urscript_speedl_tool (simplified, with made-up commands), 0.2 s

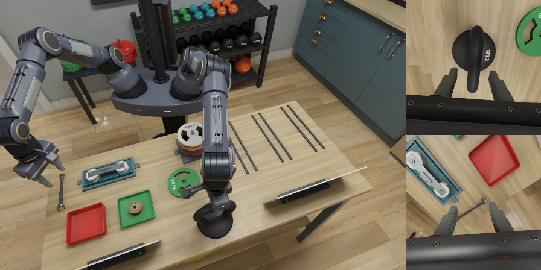R -506 654 378, 0 100 0, -23 0 -97, 54. L 17 715 303, 0 100 0, -29 0 96, 54. Base. Camera 874, -2 77 64, 100 3 0

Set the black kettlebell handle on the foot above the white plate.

right: speedl(in_tool([0.000, 0.000, 0.000, 0.00, 0.00, 0.00]), a=5)
right: rq_move(130)
left: speedl(in_tool([-0.008, 0.008, 0.049, 0.00, 0.00, 0.00]), a=5)
left: rq_move(130)
set_base([0.000, 0.000, 0.00])
